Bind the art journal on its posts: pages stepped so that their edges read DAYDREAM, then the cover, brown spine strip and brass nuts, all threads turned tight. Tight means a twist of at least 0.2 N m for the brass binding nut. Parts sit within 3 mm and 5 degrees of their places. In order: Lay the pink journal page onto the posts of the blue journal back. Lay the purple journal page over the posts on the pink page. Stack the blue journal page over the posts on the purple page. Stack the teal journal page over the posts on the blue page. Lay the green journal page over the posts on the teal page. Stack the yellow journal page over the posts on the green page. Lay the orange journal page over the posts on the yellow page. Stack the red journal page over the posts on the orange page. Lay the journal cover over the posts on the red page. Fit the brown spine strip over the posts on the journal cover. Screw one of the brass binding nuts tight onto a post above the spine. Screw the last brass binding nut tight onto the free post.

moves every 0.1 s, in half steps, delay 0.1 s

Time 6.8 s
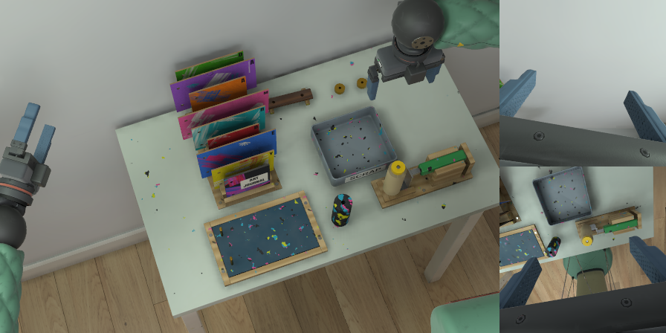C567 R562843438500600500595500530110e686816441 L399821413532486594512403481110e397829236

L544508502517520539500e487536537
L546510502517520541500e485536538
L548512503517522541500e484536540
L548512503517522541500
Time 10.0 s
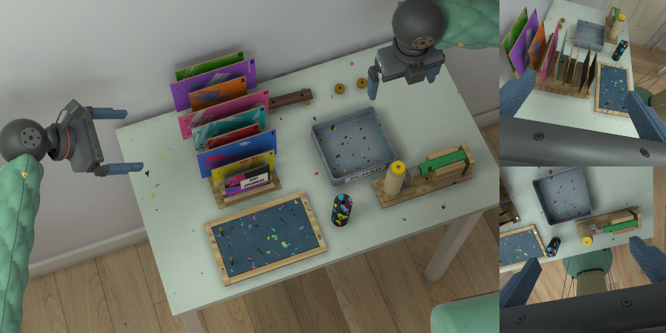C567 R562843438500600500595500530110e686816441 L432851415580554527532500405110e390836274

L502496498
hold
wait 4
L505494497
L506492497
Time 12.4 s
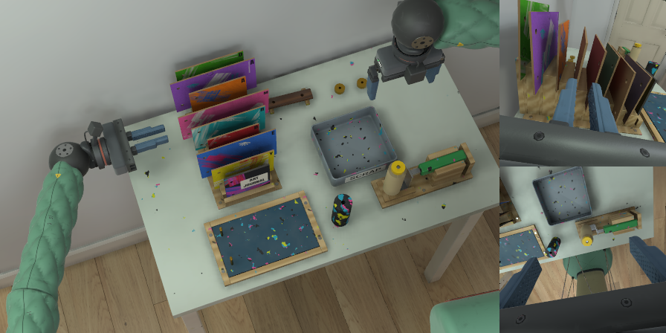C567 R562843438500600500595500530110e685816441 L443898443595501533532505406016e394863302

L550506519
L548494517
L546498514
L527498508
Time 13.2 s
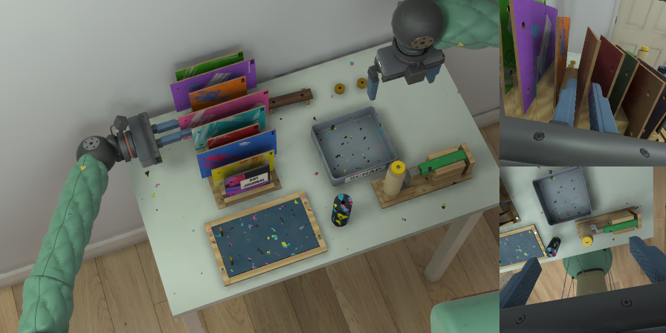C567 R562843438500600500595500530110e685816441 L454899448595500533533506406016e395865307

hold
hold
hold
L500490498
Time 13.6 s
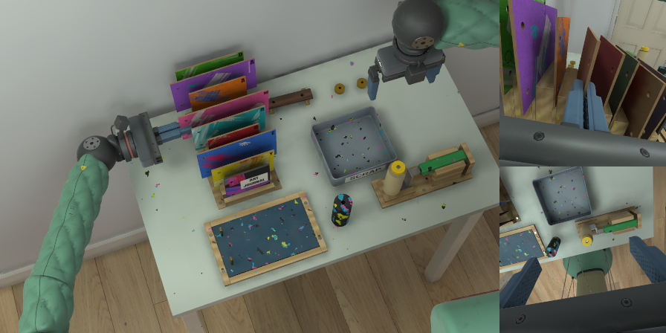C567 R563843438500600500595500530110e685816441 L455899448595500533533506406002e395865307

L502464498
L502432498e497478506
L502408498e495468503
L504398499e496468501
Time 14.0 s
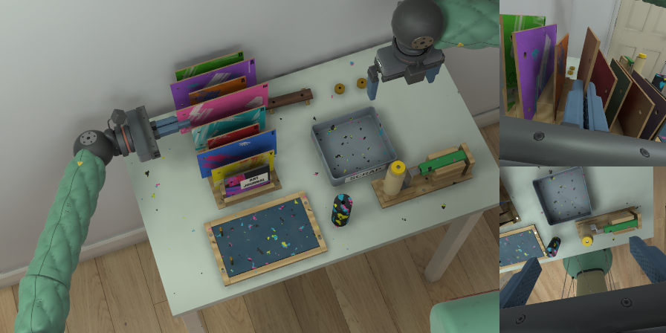C567 R562843438500600500595500530110e685816441 L454887448594500533533506406002e394860305

L504392499e497470508
L502396498e497472504
L502432498
hold
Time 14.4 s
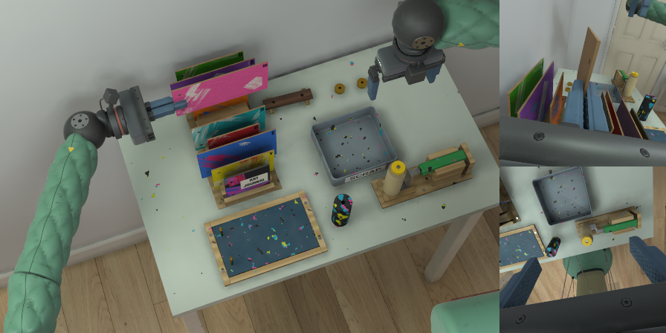C567 R563843438500600500595500530110e685816441 L455868448594501533533506406002e393853303

L502496500
hold
L505498493498500500500
L515496462487500494500
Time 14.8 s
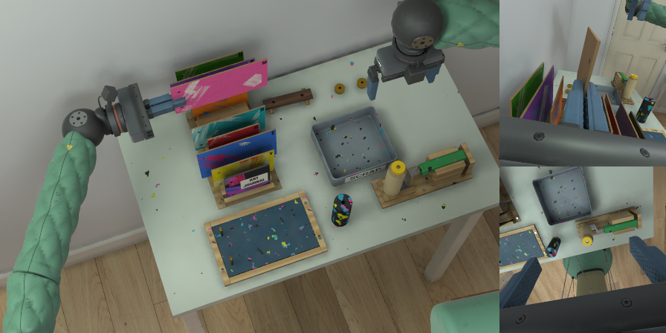C567 R562843438500600500595500530110e685816441 L455868447595500533533505406002e393853303

L526496431473500490500
L529500419465498489500
L528506425465500489500
L525514437465500489500e497490465
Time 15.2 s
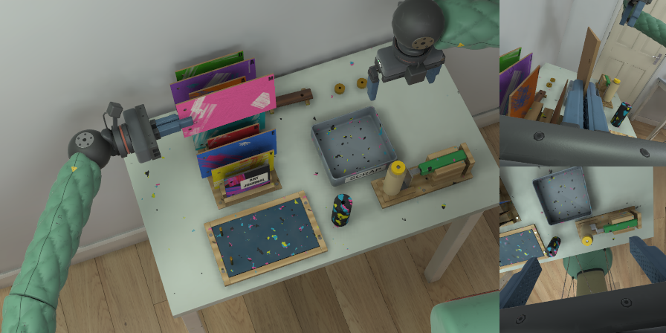C567 R563842437500600500595500530110e685816441 L460868432594501533533481408002e391851289

L521520448465500489500e498492471
L518522454467498489500e498492471
L519524452465498491500e499496476
L518522454467500491500
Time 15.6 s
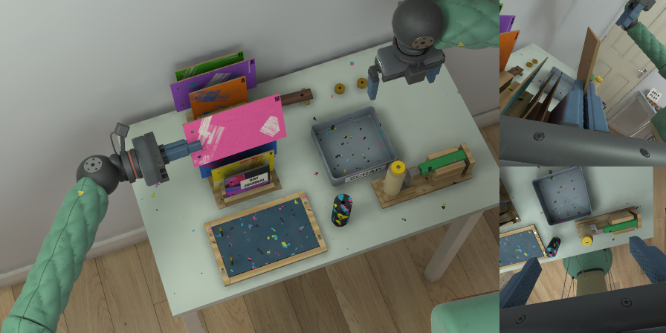C567 R562843438500600500595500530110e685817441 L464874422594502534531455417002e390848280

L518524454467500491500
L518526454465498491500
L516524456465498491500
L518524454465498489500
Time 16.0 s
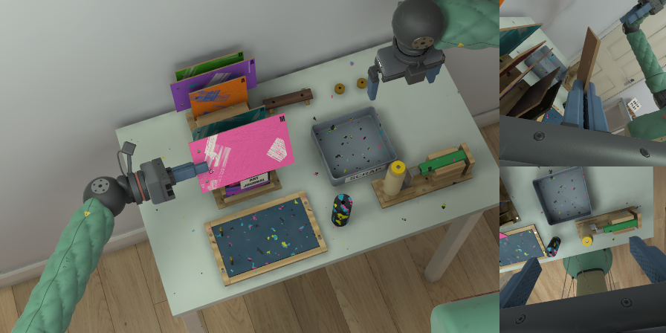C567 R562843438500600500595500530110e685816441 L467880412594505534528433432002e390847272

L518526454467498489500
L518524454467500491500
L518524454465500491500
L518526456465498491500
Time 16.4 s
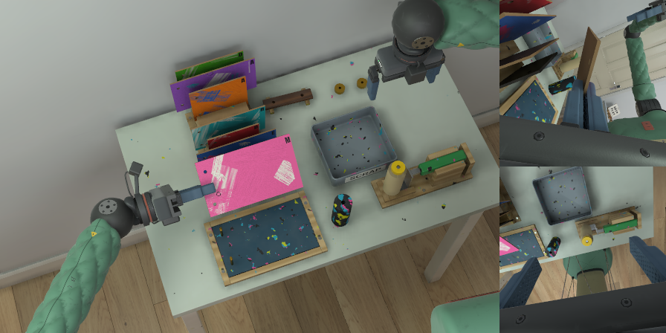C567 R562843438500600500595500530110e685816441 L470886402594507534524415452002e391846265

L518528454465498491500
L516530456467498493500
L516534458466498495500
L516542460464498497500
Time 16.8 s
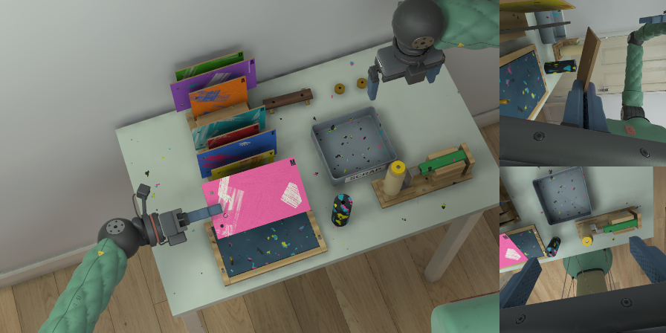C567 R562843438500600500595500530110e685817441 L474893392594511534519405477002e391846258

L515548464464496499500
L512560469465496503500
L511568475469496508500
L508562483479498507500
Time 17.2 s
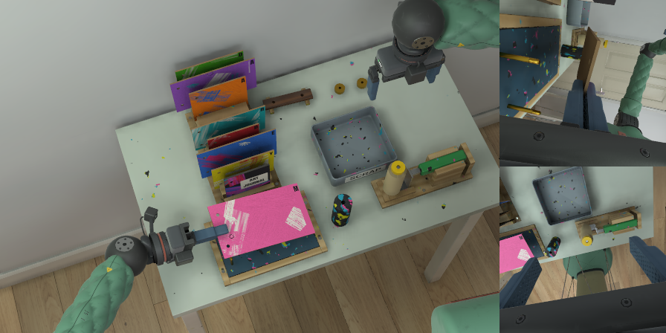C567 R563843438500600500595500530110e685817441 L476907386592521532521402503002e392846256

L505546491489498505500
L503524494
L502506498498500502500
hold
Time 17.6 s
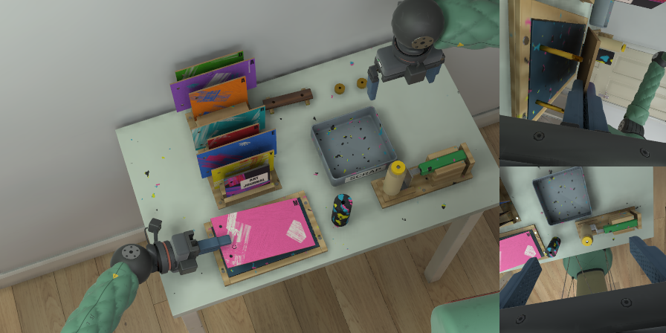C567 R562843438500600500595500530110e685817441 L476914385591525532523403508002e392847257

hold
L502500498502500498500e496498514
L502504498503500496500
L502508498503500494500
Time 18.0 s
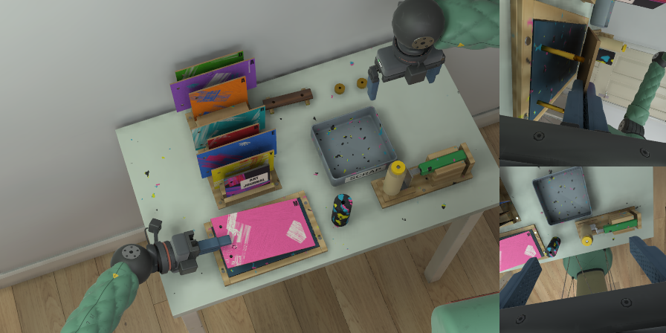C567 R563843438500600500595500530110e685817441 L476914385592523532522403508002e392847258

L504510499503500494500
L502512498503500492500
L502514498503500492540
L502508500503498494540
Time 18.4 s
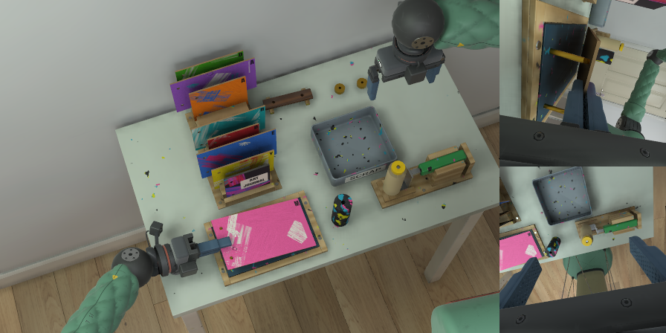C567 R562843438500600500595500530110e685817441 L476918385593518532517402506002e391849260

L502500500500500498540
L502498498500500500535
hold
hold
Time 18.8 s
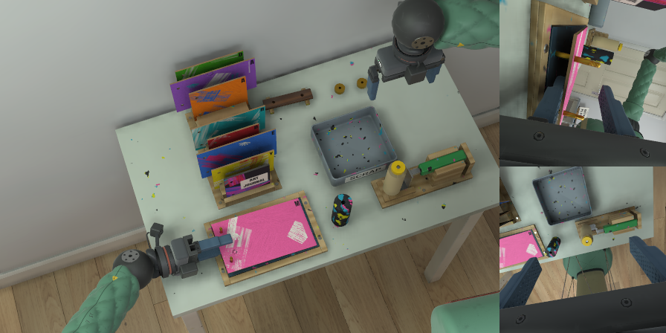C567 R563843438500600500595500530110e685817441 L476918385593516533516401505046e391849260

hold
hold
L479496489
L454494482500500500470
L443490488504502503500
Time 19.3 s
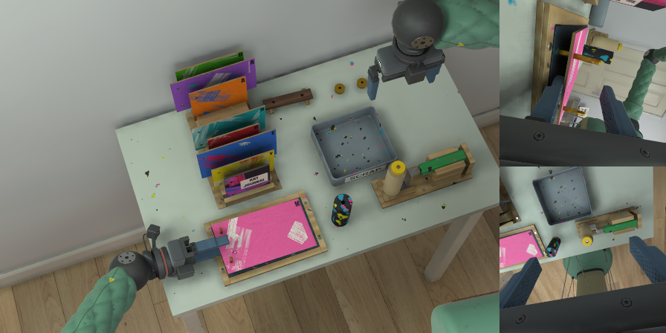C567 R562843438500600500595500530110e685817441 L471918383593516533516401505046e392848257

L443488500512502504500
L456484528524502505500
L471480552531502508500
L479476564533502511500
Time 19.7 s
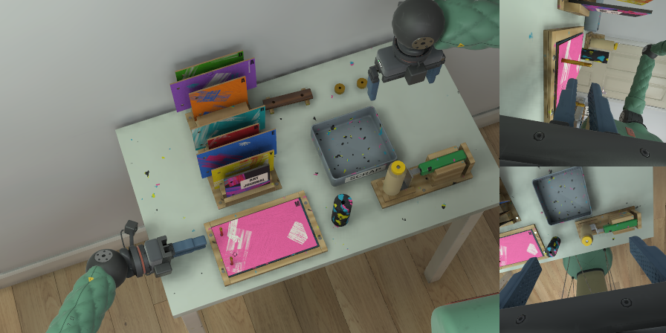C567 R563843438500600500595500530110e685817441 L461915389593515534519402490016e391848259

L479476564535502511500
L481476562535504509500e494510560
L481476562535504509500
L479476562535502509500
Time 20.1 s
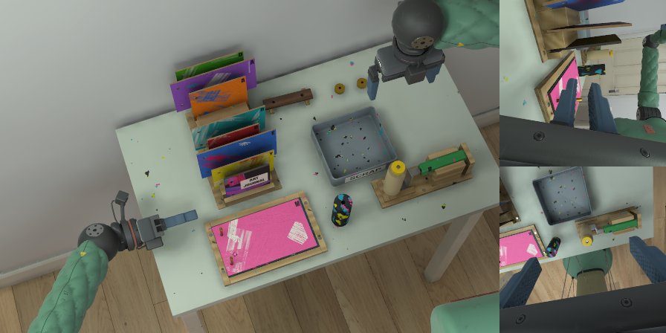C567 R562843438500600500595500530110e685817441 L456911403593512535525410464016e391850269

L479478562535502509500
L479476562533502509500
L481476564535502509500
L479478564535502511500
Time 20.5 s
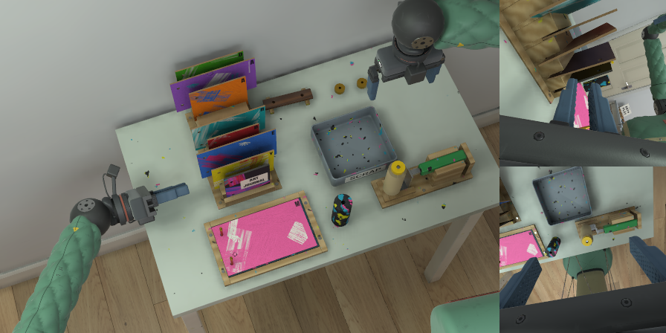C567 R562843438500600500595500530110e685817441 L451906417593509536530424442016e391853279

L481478562535502511500e503514563
L479474562535502509500e505514565
L479476562535502509500e507518566
L482478560533502509500
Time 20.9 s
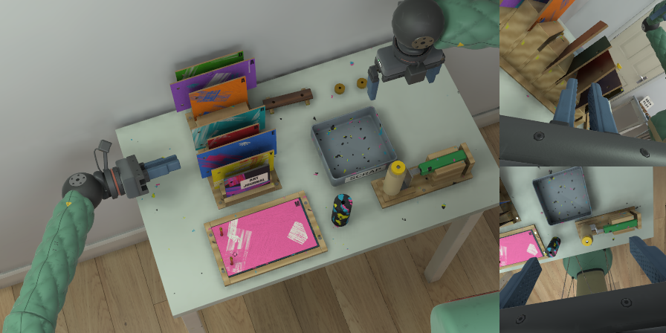C567 R562843438500600500595500530110e685816441 L447902431593506536533445424016e391856291

L481476562535502509500
L480476560535504509500
L479476562535502509500
L481476562533502509500
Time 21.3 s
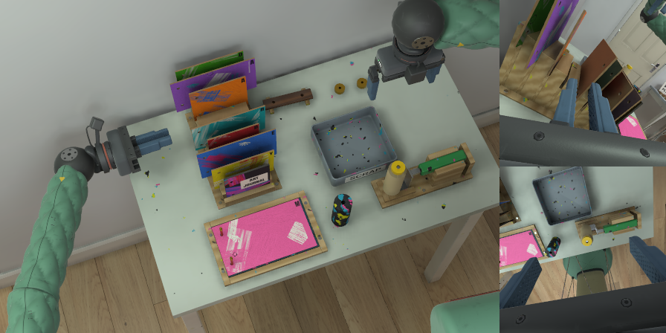C567 R562843438500600500595500530110e685816441 L442898445594502535534469411016e394860303

L483476562535502511500e520516577
L493476564533502511500
L506478559529502508500
L529488542518502504500
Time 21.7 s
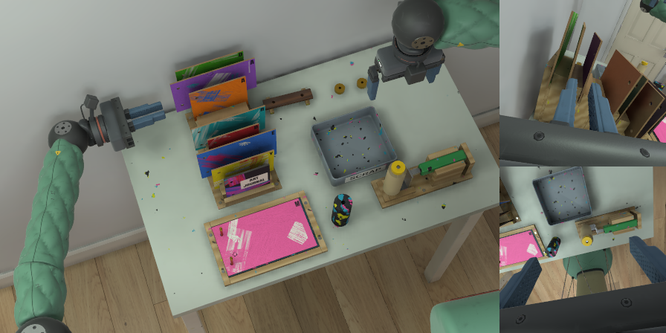C567 R563843438500600500595500530110e685816441 L440894459594500533533494406016e397863317

L543492528508500501500
L550494519
L546494514
L529496508e509500523
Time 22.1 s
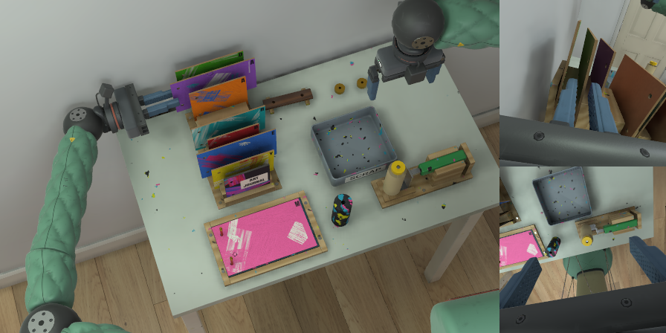C567 R562843438500600500595500530110e685816441 L449893464594500533533497406016e399865321

Le507500521
L504496499
hold
hold
